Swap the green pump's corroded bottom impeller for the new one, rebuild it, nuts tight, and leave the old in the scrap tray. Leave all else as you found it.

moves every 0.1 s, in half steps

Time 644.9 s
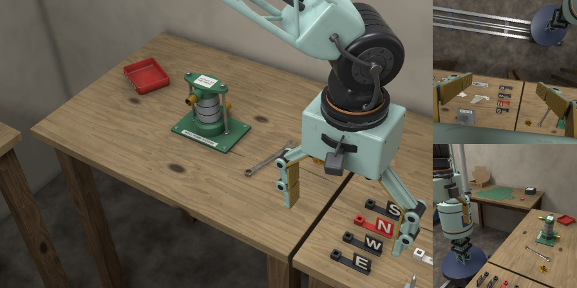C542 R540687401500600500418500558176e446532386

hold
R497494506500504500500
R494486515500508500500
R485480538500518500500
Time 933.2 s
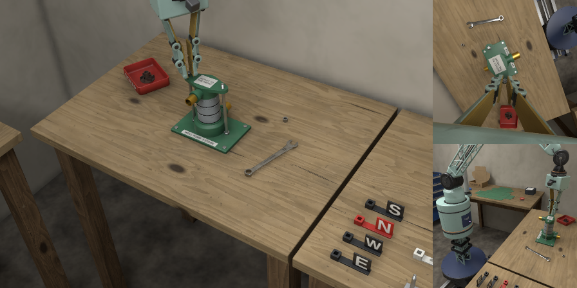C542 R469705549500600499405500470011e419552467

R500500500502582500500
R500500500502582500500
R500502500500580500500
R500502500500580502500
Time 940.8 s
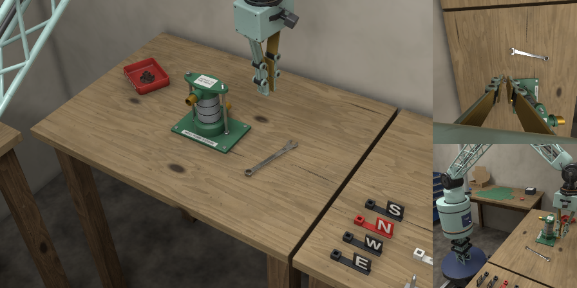C542 R516716542501600501433501426011e447570467

R451450485498428500500
R447452481498426502500
R445454481498426502500
R445458483498426502500
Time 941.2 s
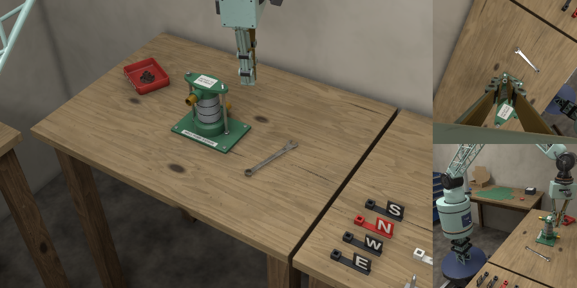C542 R505705539501600501482501402011e438559461

R443462482496428503500
R443472480496432503500
R445484481496438503500
R464500489498454502500
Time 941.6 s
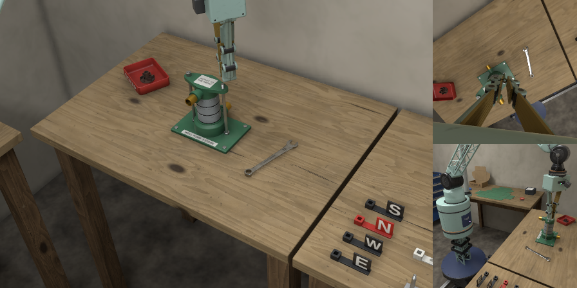C542 R492699535501600501533500406011e430550457

R483514494499474504500
R496514499499488504500
R500506500
hold
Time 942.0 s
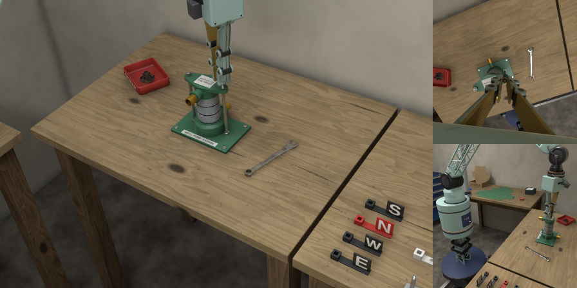C542 R490701534499600500545500411011e430550458

hold
hold
hold
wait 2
R500504500
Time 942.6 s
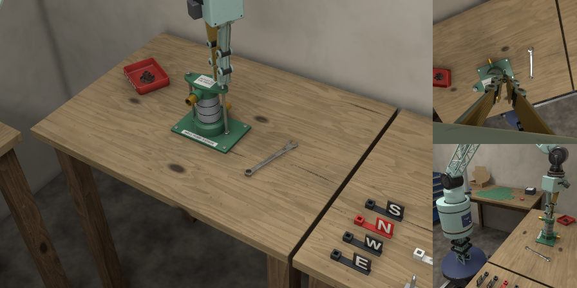C542 R490701534500600500545500411011e430550458

R500508500
R500508500
R500508500
R500508500
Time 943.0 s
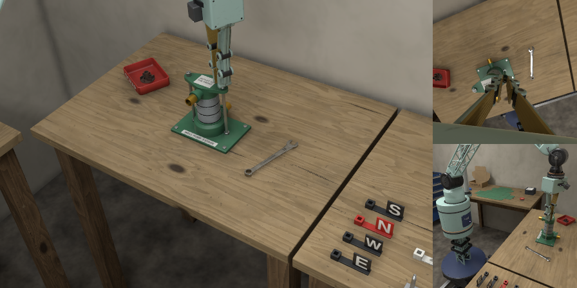C542 R490703534500600500545500411011e430551458

R500508500
R500508500
R500506500
hold
hold
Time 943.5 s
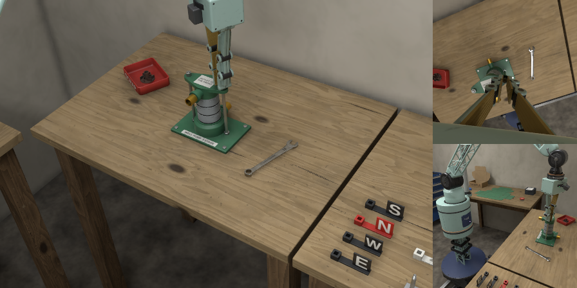C542 R490704534499600500545500411011e431551459

R500504500500536500500
R500504500500570500500
R500504500500582500500
R500504500500582500500
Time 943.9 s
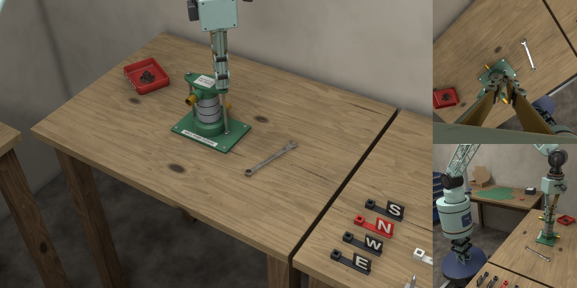C542 R490704534500600500506500400011e431551459

R500504500500582500500
R500504500500582500500
R500504500500582500500
R500504500500584500500
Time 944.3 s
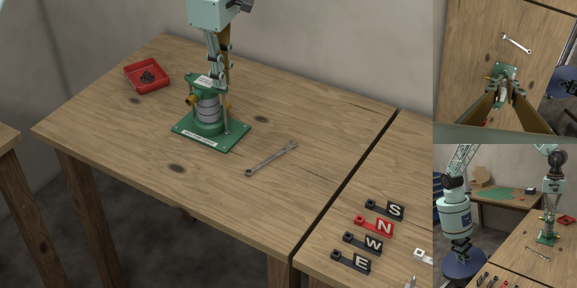C542 R490704534500600500447500415011e430551458

R500502500500584500500
R500502500500582500500
R500502500500582500500
R500502498500582500500
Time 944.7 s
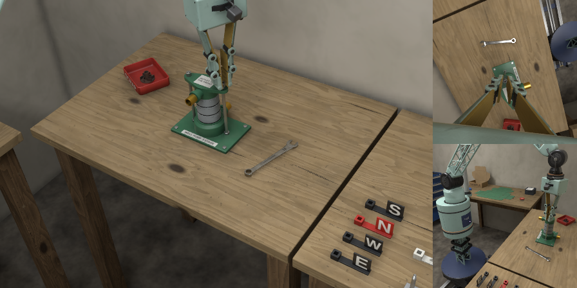C542 R490704534500600500411500455011e430551459

R500502498500582500500
R500502498500582500500
R500502498500582500500
R500502498500580500500
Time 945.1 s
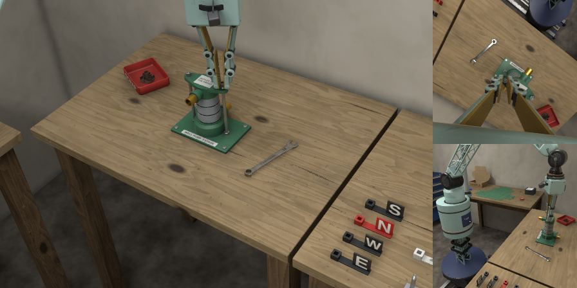C542 R490704534501600500403501523011e430551459

R500502498500580502500
R500502498500582502500
R500502498500582500500
R498502498500582500500
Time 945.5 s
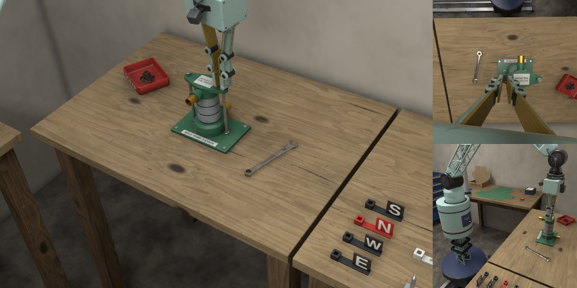C542 R490704534501600500434500575011e430551459

R498502498500582500500
R498502498500580502500
R498502500500580502500
R498502500500582502500
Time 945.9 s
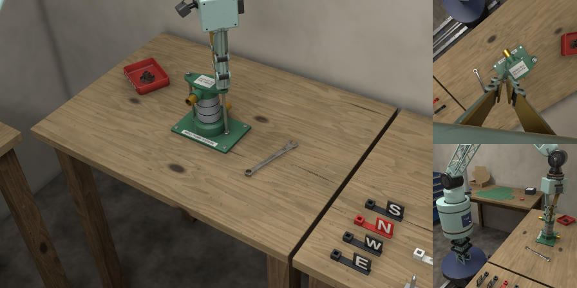C542 R490704534500600500489500599011e430551459

R498502500500582500500
R498502500500582500500
R498502500500582502500
R498502500500582502500
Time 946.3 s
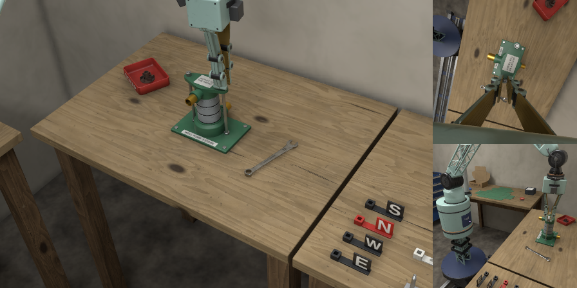C542 R490704534500600500549500587011e430551459

R498502500500580500500
R498502500500580500500
R498502500500582502500
R498502500500582502500
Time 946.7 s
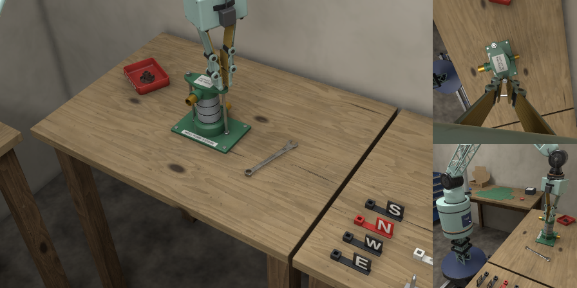C542 R490704534500600499590500543011e430552459

R498502500500582500500
R498502500500582500500
R498502500500582500500
R500502500502580500510
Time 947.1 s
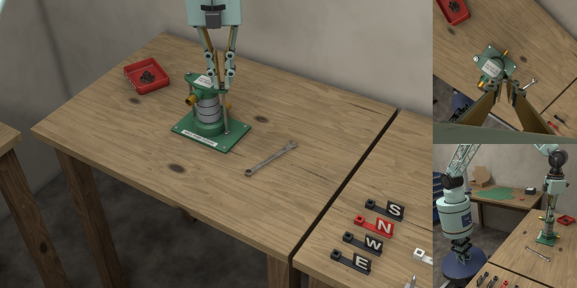C542 R490704534500600499598500483011e430552459

R500502500502560500500
R500502500500526500500
hold
R500498500500500500500
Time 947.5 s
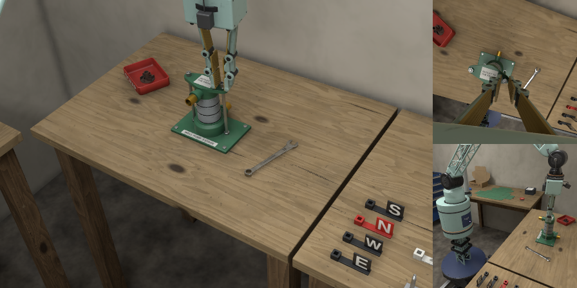C542 R490705534500600500590500457022e430552459

R500496500
R500496502
R500496502500478500500
R500498500500444500500
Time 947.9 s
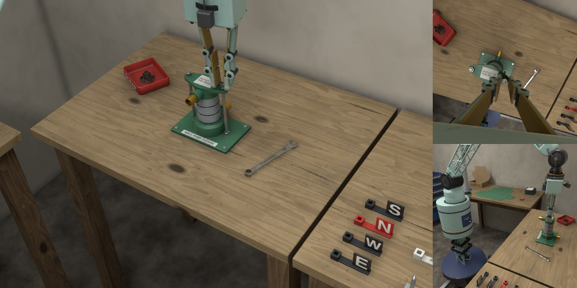C542 R490704534500600500593500462022e430551459

R500500500500424500500
R500500500500418500500
R500500500500418500500
R500500500500418500500
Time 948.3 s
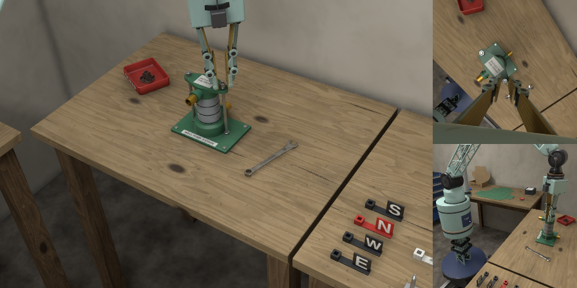C542 R490704534500600500598500521022e430551458

R500500500500418500500
R500500500500418500500
R500500500500418500500
R500500500500418500500
